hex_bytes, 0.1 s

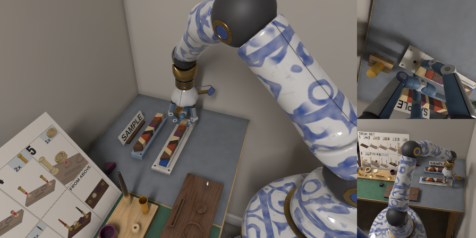R 12 567 617, 0 100 0, -36 0 -93, 31, tips 0 28 102, 18 11 147, -18 11 147. Base. Camera 606, -1 67 74, 100 2 0

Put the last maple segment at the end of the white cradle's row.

7FE80781A800800800E2C800800800800800800800800800800800800
